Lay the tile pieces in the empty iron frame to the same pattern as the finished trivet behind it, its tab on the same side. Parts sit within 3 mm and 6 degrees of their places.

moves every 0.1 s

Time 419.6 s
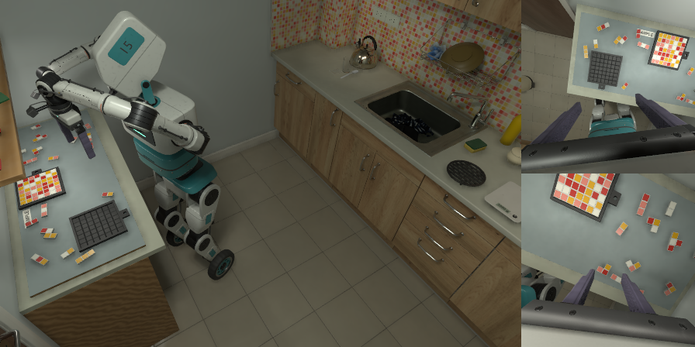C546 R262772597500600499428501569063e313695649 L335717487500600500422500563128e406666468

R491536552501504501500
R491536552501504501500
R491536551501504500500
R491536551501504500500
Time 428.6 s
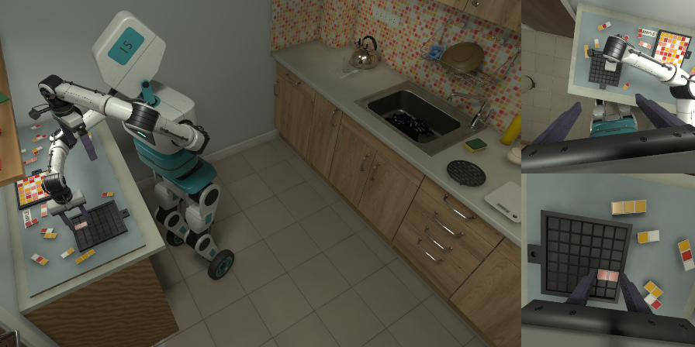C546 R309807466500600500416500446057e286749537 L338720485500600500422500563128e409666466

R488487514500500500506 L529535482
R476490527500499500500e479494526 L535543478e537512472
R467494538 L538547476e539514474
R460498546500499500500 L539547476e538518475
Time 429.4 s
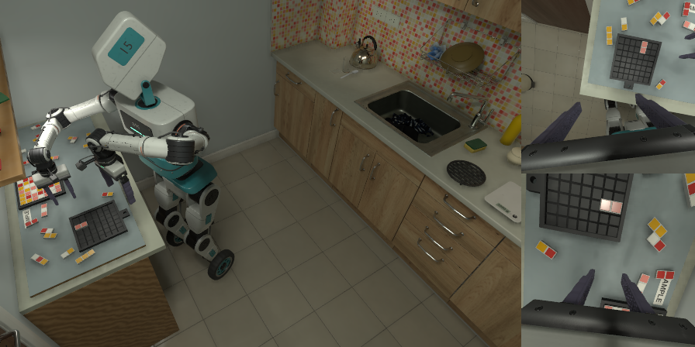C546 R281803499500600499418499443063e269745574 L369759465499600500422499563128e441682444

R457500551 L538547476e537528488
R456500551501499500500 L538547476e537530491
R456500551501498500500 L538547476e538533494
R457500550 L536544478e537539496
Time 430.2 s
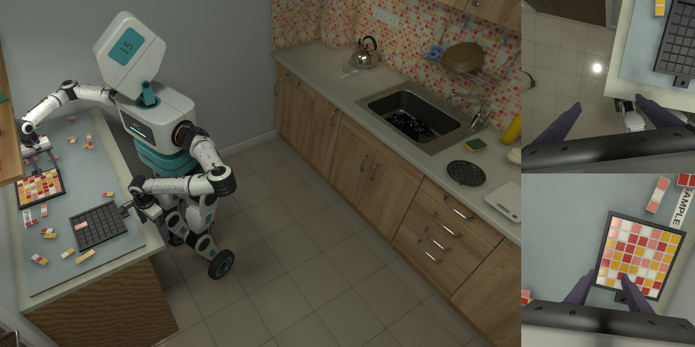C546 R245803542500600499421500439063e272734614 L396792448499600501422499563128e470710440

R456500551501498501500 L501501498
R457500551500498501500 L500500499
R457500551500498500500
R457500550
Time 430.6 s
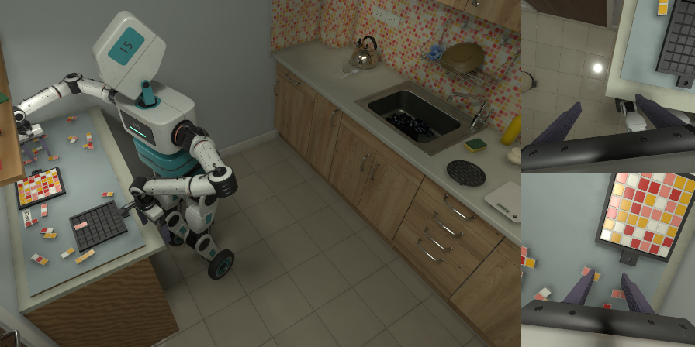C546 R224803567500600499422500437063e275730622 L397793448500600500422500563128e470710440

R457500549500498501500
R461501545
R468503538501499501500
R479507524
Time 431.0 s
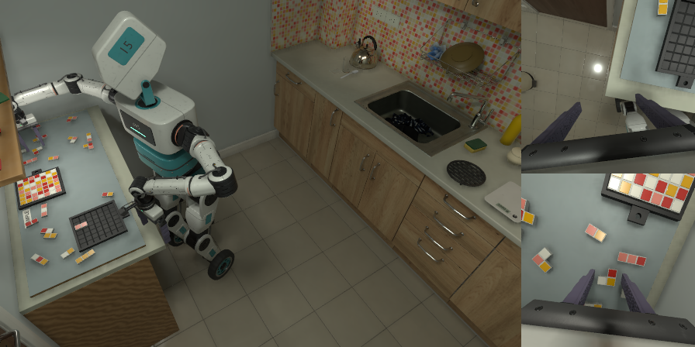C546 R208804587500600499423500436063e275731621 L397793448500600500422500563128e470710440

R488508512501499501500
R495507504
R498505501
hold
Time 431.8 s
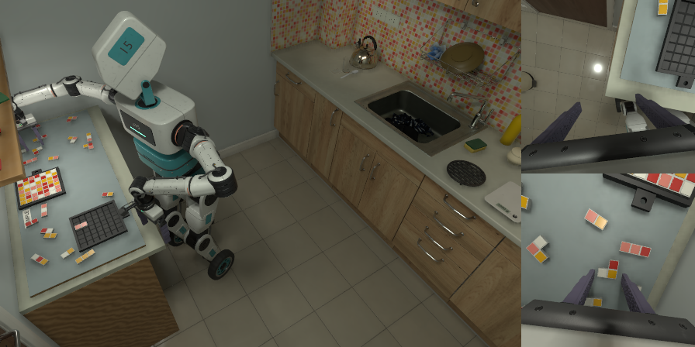C546 R204807590500600500424500435063e274732619 L397793448500600500422500563128e470710440

R501505501
R501510501
R501512500
R500510500
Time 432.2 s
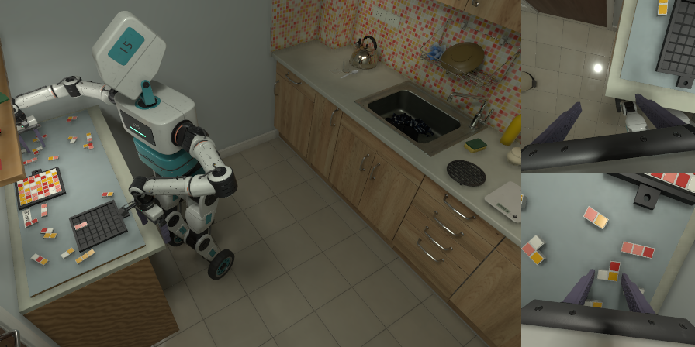C546 R205811590500600500424500435063e274733619 L397793448500600500422500563128e470710440

R500506500
hold
hold
R500500500500500500476
hold
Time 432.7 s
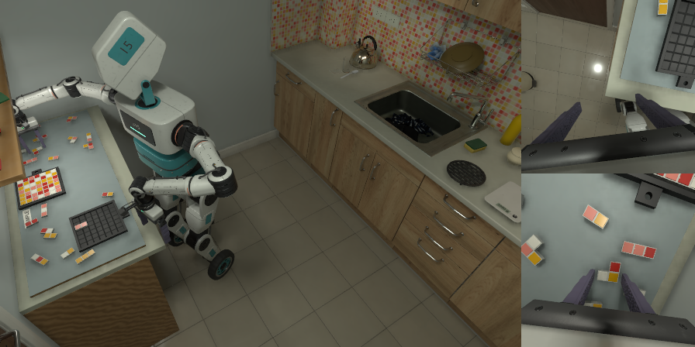C546 R205812591500600500424500435063e274733619 L397793448500600500422500563128e470710440

hold
hold
hold
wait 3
R500493499
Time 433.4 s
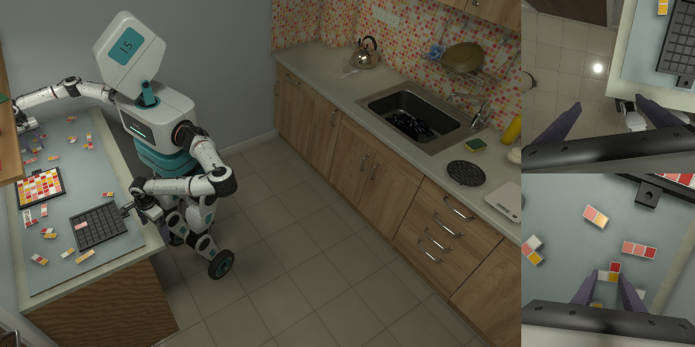C546 R205812591500600500424500435048e274733619 L397793448500600500422500563128e470710440

R501485499
R506479495
R512477489
R524482478500501500500
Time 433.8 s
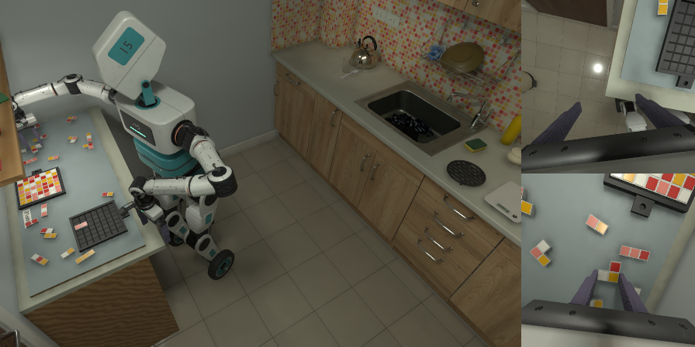C546 R207804588499600500424500435048e275731621 L397793448500600500422500563128e470710440

R535490468
R543497461500501499500
R547500457
R549501456499502499500
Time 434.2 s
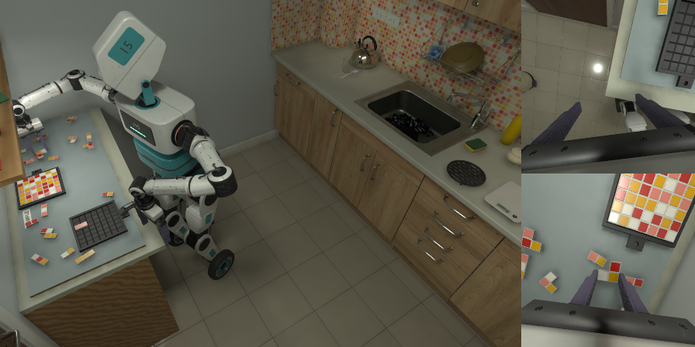C546 R224801572499600501423499436048e277728626 L397793448500600500422500563128e470710440

R549500455
R549500455
R549501454500501498500e490508483
R548501455500502499500
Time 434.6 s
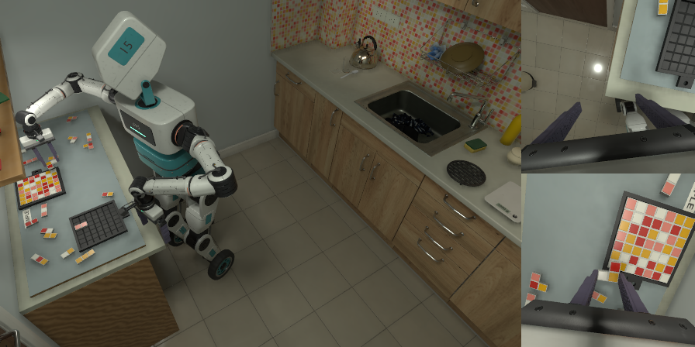C546 R246801552499600500422500438048e275730621 L397793448500600500422500563128e470710440

R547499455
R548500456500502499500
R548500456
R548500456499501499500
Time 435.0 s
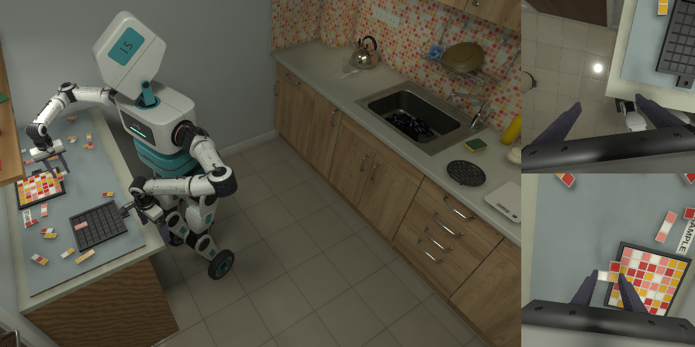C546 R266801533499600501420500440048e270737607 L397793448500600500422500563128e470710440

R548500456499501500500
R548501456500502500500
R548500455e499513444
R547500455500501499500
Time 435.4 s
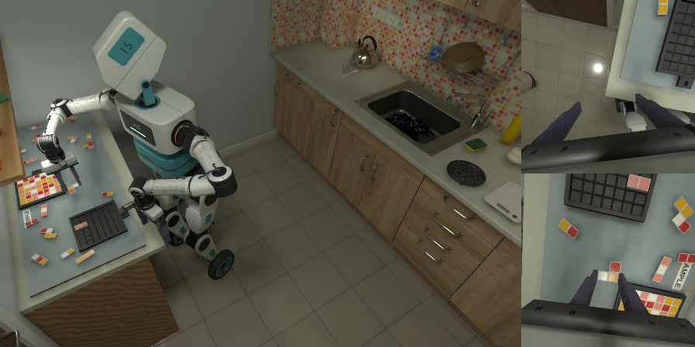C546 R287801513499600500419500442048e268744584 L397793448500600500422500563128e470710440

R547500456499502499500
R548500456
R548500456499501500500e518504442
R548500456500501500500e520493443
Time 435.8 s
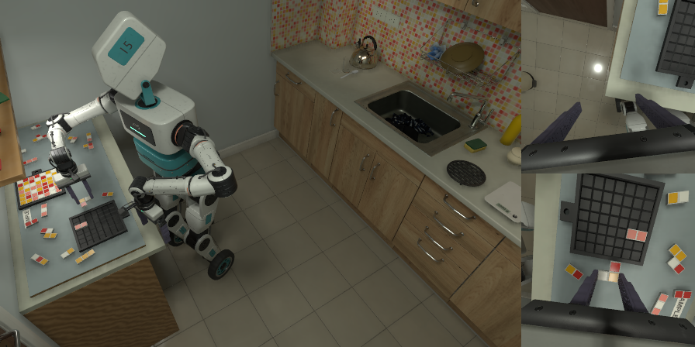C546 R305801496500600500418500443048e273748558 L397793448500600500422500563128e470710440

R548500456499501500500e525491445
R548499456499502499500
R547500457
R542502461499501500500
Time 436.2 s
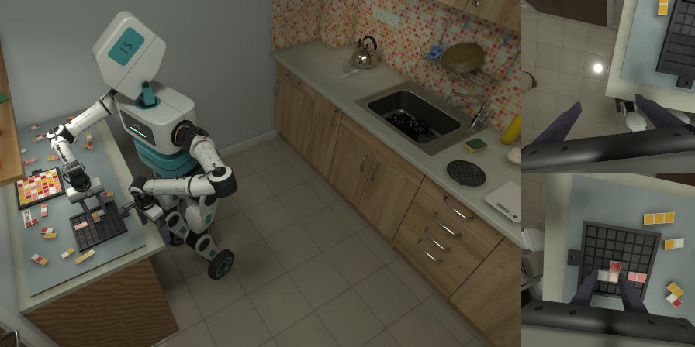C546 R329801474500600501416501445048e287745535 L397793448500600500422500563128e470710440

R535504468
R522506479
R511507489
R504507496
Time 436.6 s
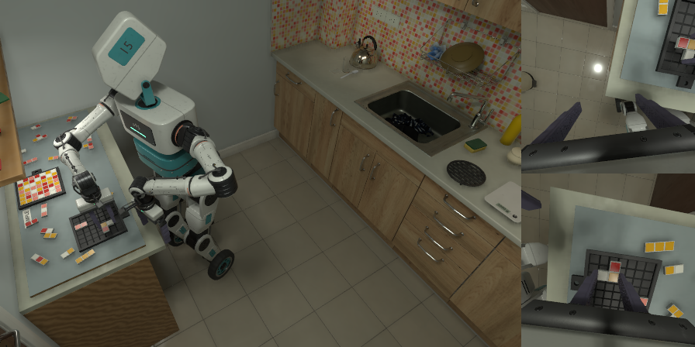C546 R339803465499600500416500446048e297745525 L397793448500600500422500563128e470710440

R501505499
hold
hold
hold
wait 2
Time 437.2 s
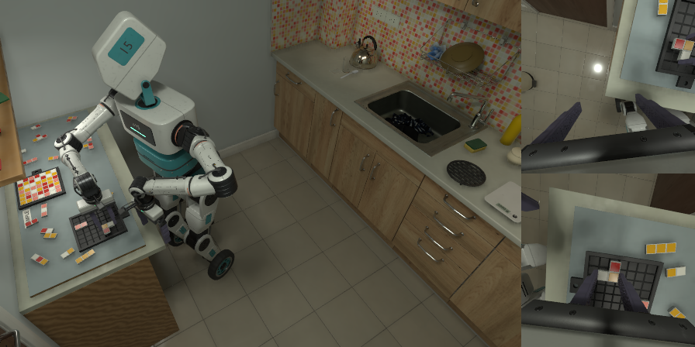C546 R340805464500600500416500446048e297746525 L397793448500600500422500563128e470710440

R500503501500501500500
R500506501
R500508501
R499509500
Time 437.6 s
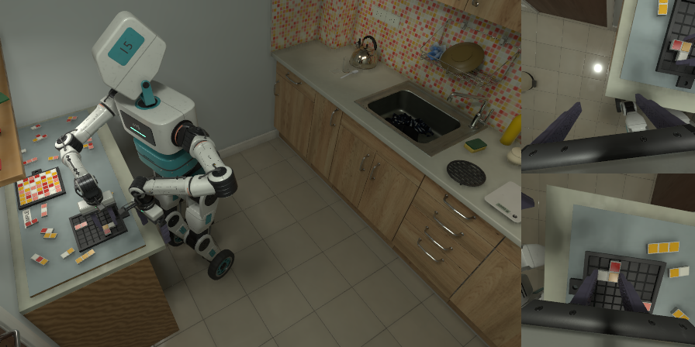C546 R340807464500600500416500447048e297747526 L397793448500600500422500563128e470710440

R500508500
R500506500500500500510
R500503500500500500509
R500501500
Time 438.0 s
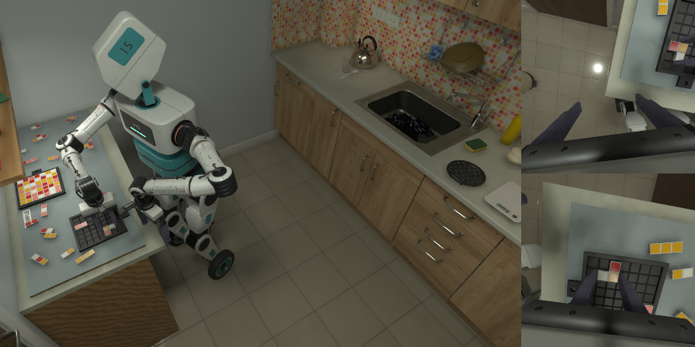C546 R340810464500600500415500447048e297749526 L397793448500600500422500563128e470710440

hold
hold
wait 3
R500496500
R500491500500499500500
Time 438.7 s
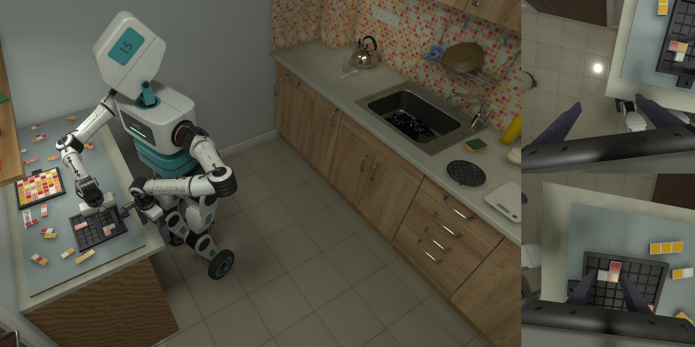C546 R340809464500600500415500447057e297748526 L397793448500600500422500563128e470710440

R499487503500495500500
R497486507500489500506
R495489513500479500500
R493493520500469500500e483492512
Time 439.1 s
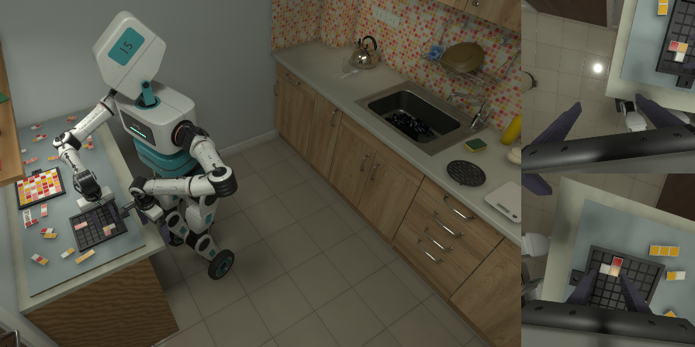C546 R339804467500600500426500432057e294746527 L397793448500600500422500563128e470710440

R490497525500462500500
R489500527501458500500
R490501527501456500500
R490500528501455500500
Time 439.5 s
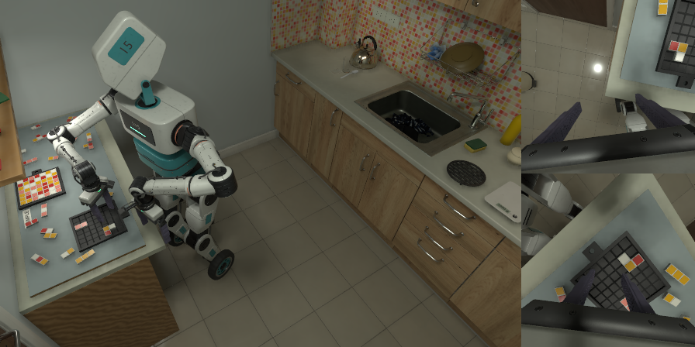C546 R334803479500600500479499402063e285744536 L397793448500600500422500563128e470710440

R489500528500456500500
R489500528500456500500
R490500528501456500500
R490500528501456500500
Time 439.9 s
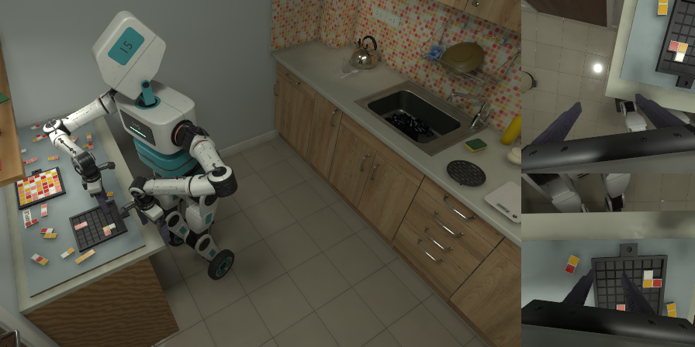C546 R330803491500600499545499410063e278742546 L397793448500600500422500563128e470710440

R489500528501455500500
R489500528501455500500
R489500527501456500500
R490501527500457500500e488492526
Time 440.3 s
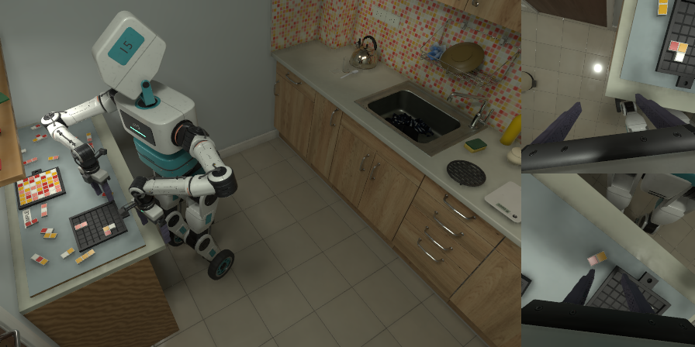C546 R325803503500600500591500458063e272740557 L397793448500600500422500563128e470710440

R491502524500462500500e490493524
R493503519501469500500e493496518
R496506512501480500500
R498508506500490500500
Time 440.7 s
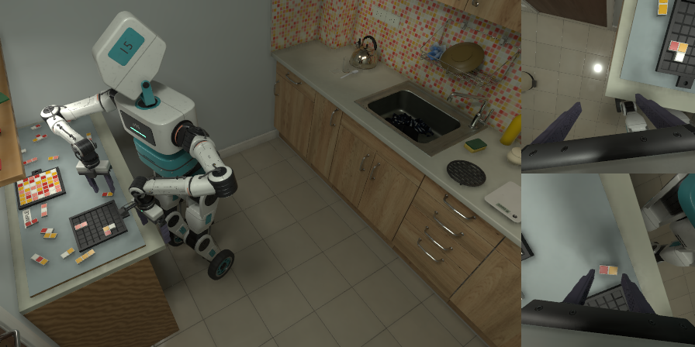C546 R322805512500600500600500503063e269738565 L397793448500600500422500563128e470710440

R499507502500496500500
R499504501
R500502500
hold
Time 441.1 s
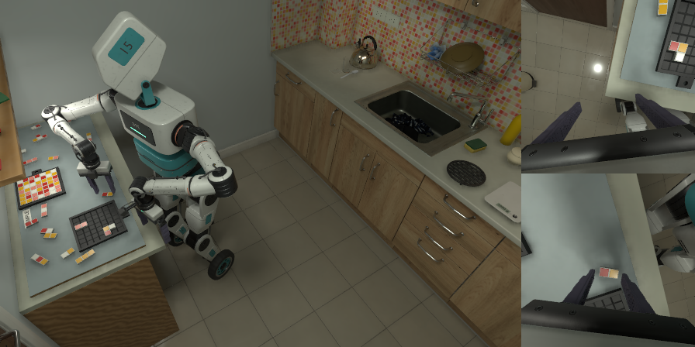C546 R322807512500600500600500507063e269739566 L397793448500600500422500563128e470710440

hold
hold
R501505500
R502510501500501500500
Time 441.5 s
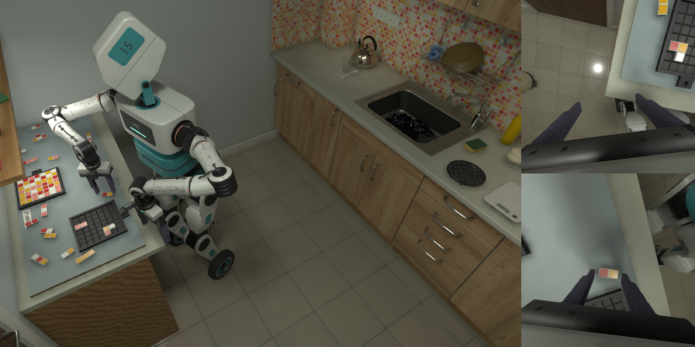C546 R322808512500600500600500506063e269740566 L397793448500600500422500563128e470710440

R501512501
R500510500
R500506500
hold
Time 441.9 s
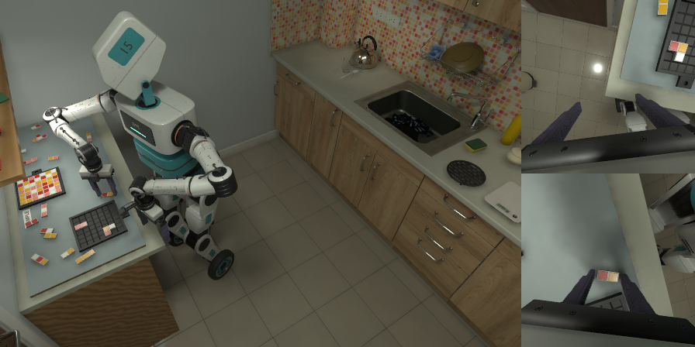C546 R322812513500600500600500506063e269742566 L397793448500600500422500563128e470710440

hold
R500500500500500500476
hold
hold
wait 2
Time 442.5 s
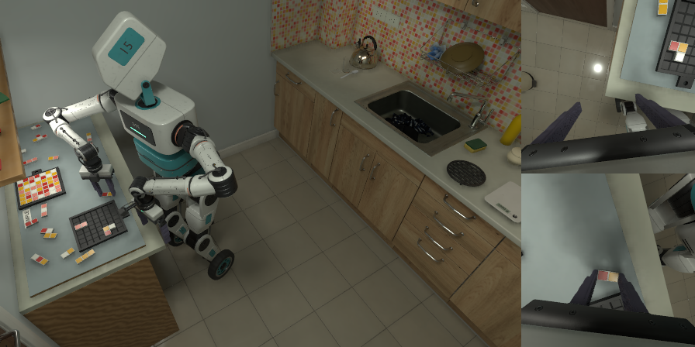C546 R322812513500600500600500506048e269742566 L397793448500600500422500563128e470710440

hold
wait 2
R500493500
R500485500
R499479498500505500500
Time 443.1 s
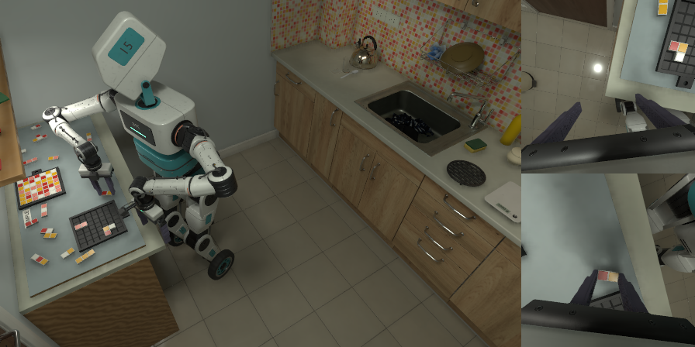C546 R322809513500600500600500506048e269740566 L397793448500600500422500563128e470710440

R498478494500511500500
R495483488500521500500
R493491483501531500500
R491496479500538500500
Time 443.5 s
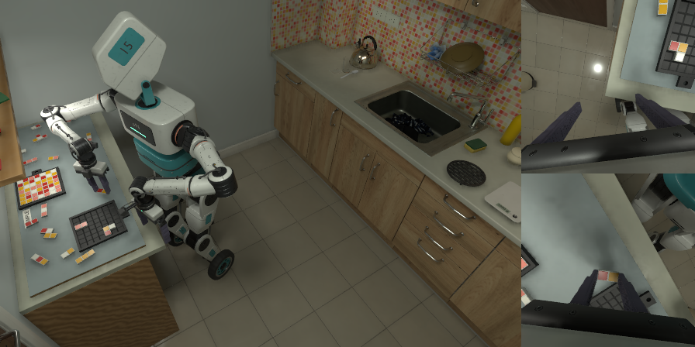C546 R320801508500600500597500475048e269738563 L397793448500600500422500563128e470710440

R491499477500542500500
R490500476500544500500
R490500476500544501500e504500488
R490500476499544501500e505498487
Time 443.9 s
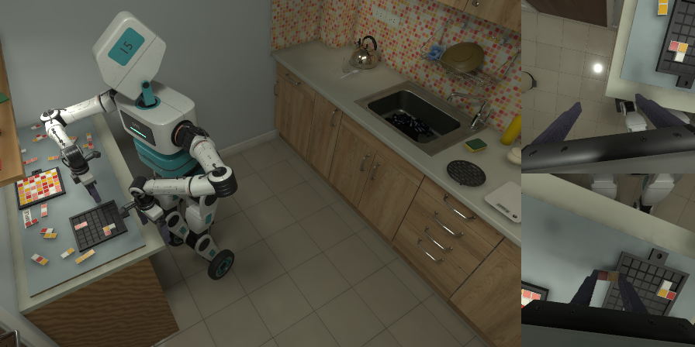C546 R316801498500600501562500421048e271739558 L397793448500600500422500563128e470710440

R490500476499544501500
R490500476499544500500
R490500476500544500500
R490500476500544500500
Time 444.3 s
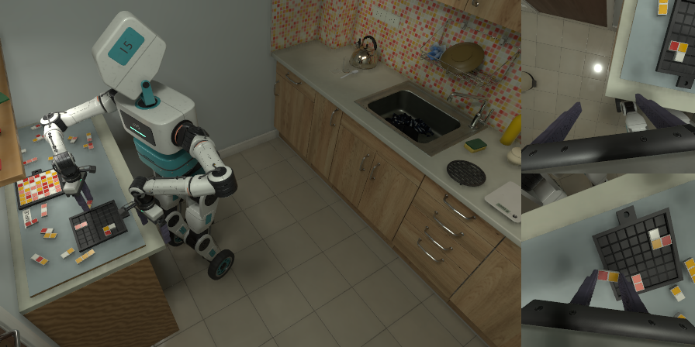C546 R311801487500600500500500400048e274739552 L397793448500600500422500563128e470710440

R490500477500544501500
R490500476499544501500
R491500477499543500500
R492501480499538500500
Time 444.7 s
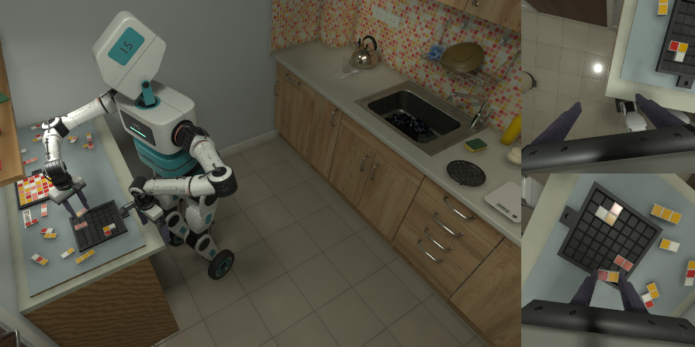C546 R307801477500600500438500422048e278741545 L397793448500600500422500563128e470710440

R493503484500531500500e506499490
R496506490500520500500
R498508494499510501500
R499507498
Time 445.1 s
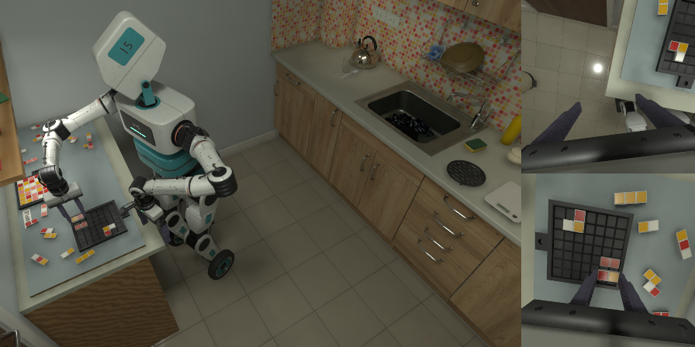C546 R305804472500600500416500446048e280742542 L397793448500600500422500563128e470710440

R499504500
R500502500
hold
hold
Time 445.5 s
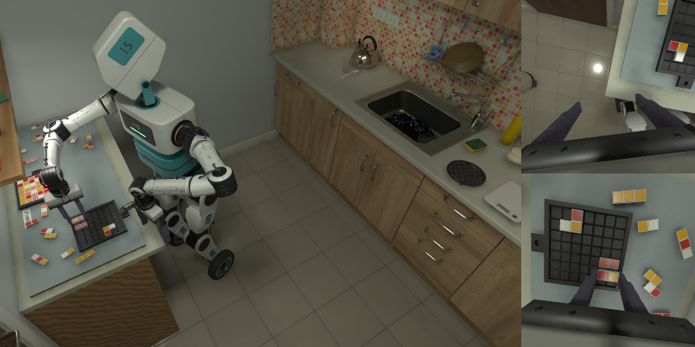C546 R305805472499600500416499446048e280742542 L397793448500600500422500563128e470710440

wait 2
R500502500
R501506500
R501508501
R500508500500501500500
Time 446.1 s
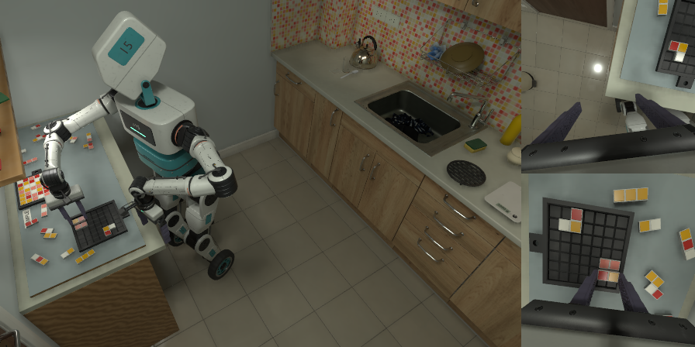C546 R305807472499600500416499446048e280743543 L397793448500600500422500563128e470710440

R500507500
R500506500500500500510
R500503500500500500509
hold
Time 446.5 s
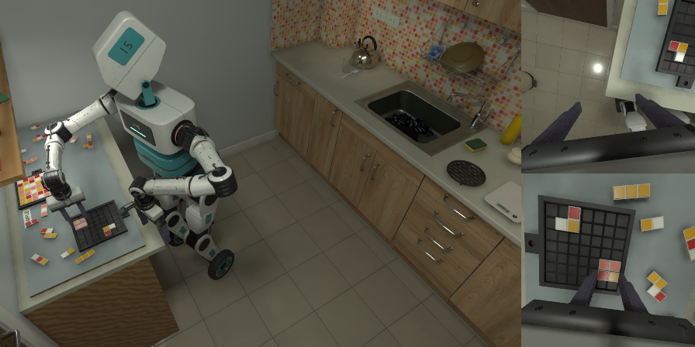C546 R305809472500600500415500447048e280744543 L397793448500600500422500563128e470710440

hold
hold
hold
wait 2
R500496500
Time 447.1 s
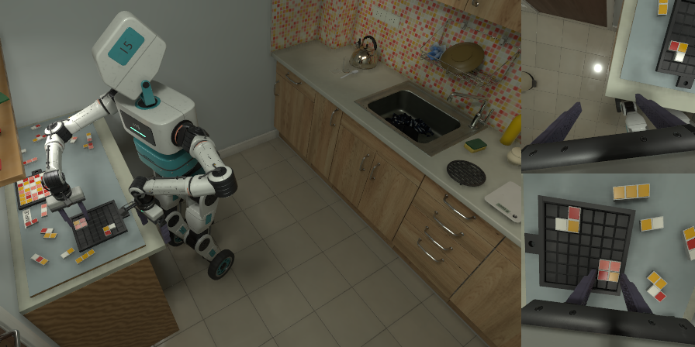C546 R305809472500600500415500447057e280744543 L397793448500600500422500563128e470710440

R499491501
R498488507500502500500
R496487515500505500525
R492489528500510500500
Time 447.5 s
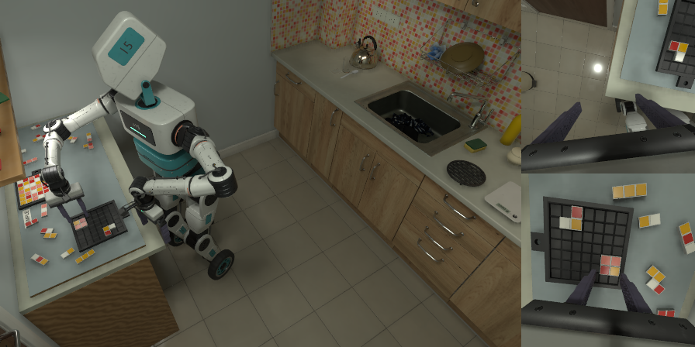C546 R304805475499600500414499450057e278743545 L397793448500600500422500563128e470710440

R487493542500514499500
R484498553501518499500
R483500559501520500500
R483501561501521500500e484496561
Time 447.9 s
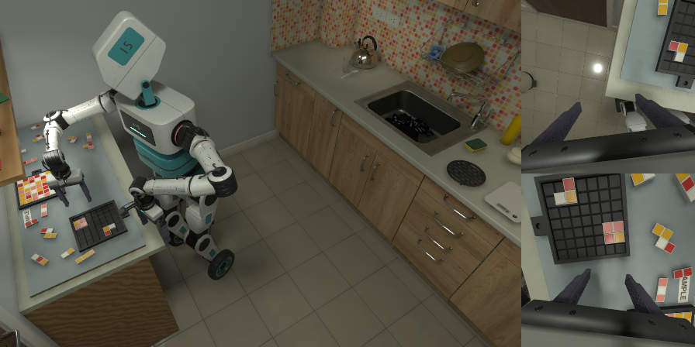C546 R298803496499600499404499473082e270743566 L397793448500600500422500563128e470710440

R482501562501521499500
R482500562501521499500
R482500562501521500500
R483500561501521500500
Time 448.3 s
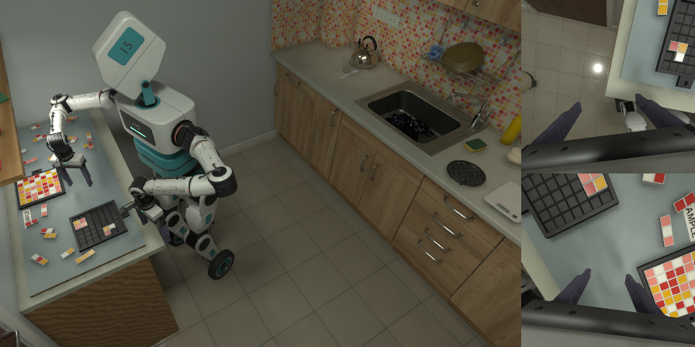C546 R290803524500600499400500505082e267739595 L397793448500600500422500563128e470710440

R483500561501520499500
R482500561501520499500
R482500561501521500500
R482500561501521500500
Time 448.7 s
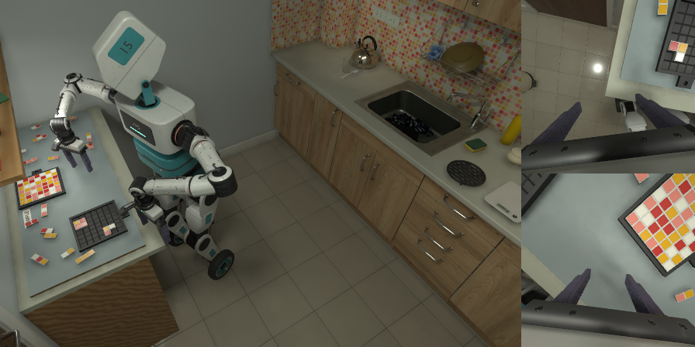C546 R283803550500600500407500536082e277728625 L397793448500600500422500563128e470710440

R482500561501520500500
R482500561501520500500e545467546
R482500561500521500500e548471538
R482500561500521500500e548473531
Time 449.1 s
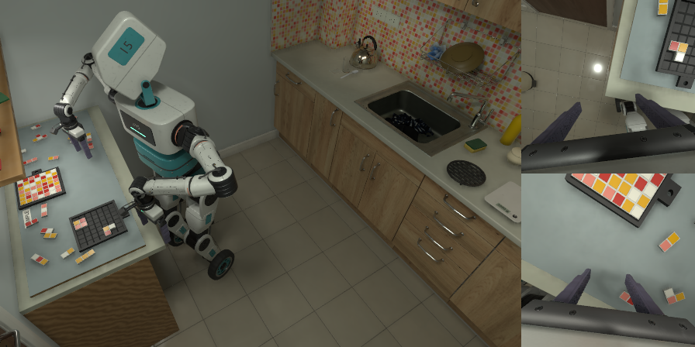C546 R276803577500600499422501563082e297713646 L397793448500600500422500563128e470710440

R482500562501521500500e544477523
R482500561501520500500e539482517
R482500559501520500500e534486513
R485501552501518501500e525492508
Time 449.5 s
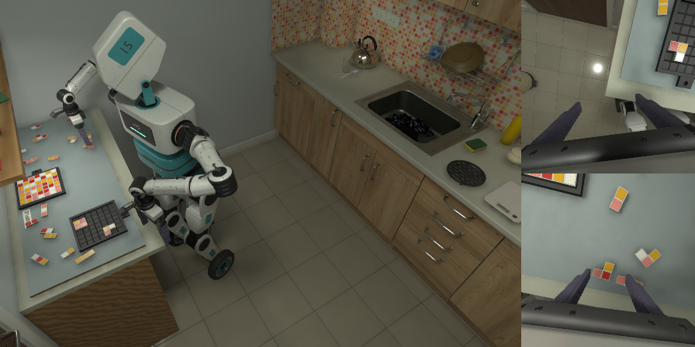C546 R268803603501600500445501584082e314705654 L397793448500600500422500563128e470710440

R488503541501514501500
R492506526500509500500
R496508514
R498506505501501500500
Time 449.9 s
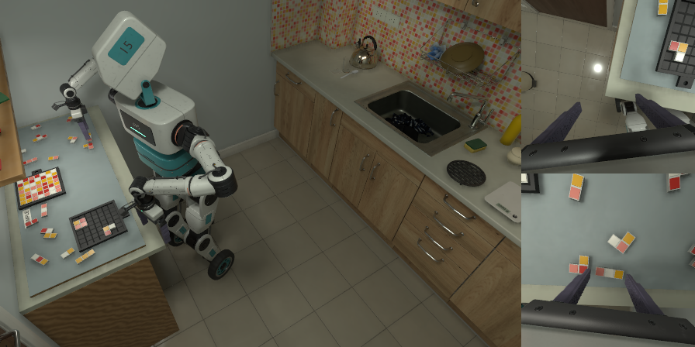C546 R264805616500600499458501591082e319704655 L397793448500600500422500563128e470710440

R500504501
hold
R500501499
hold
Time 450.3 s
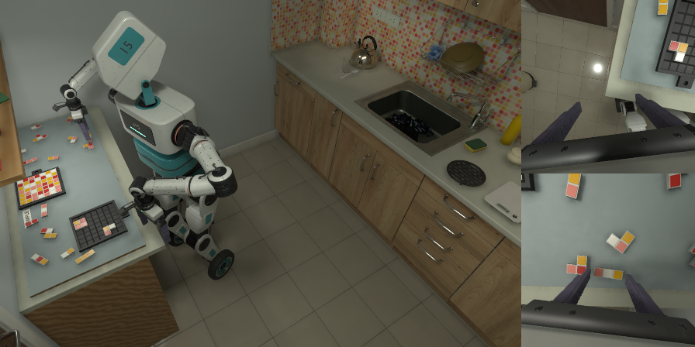C546 R264807616500600500458500591082e318704655 L397793448500600500422500563128e470710440

hold
hold
R500505501
R501510501
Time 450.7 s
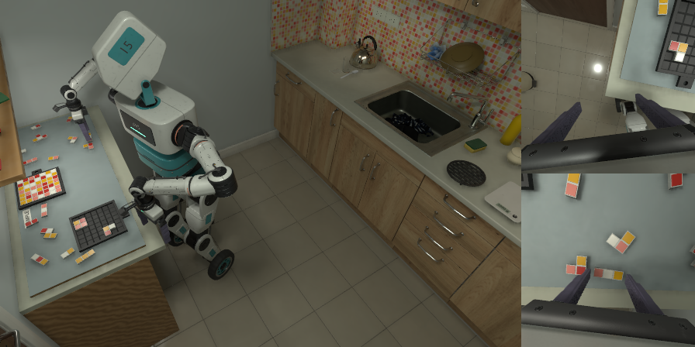C546 R264808616500600500458500591082e318704655 L397793448500600500422500563128e470710440

R500512501
R500511500
hold
R500502500
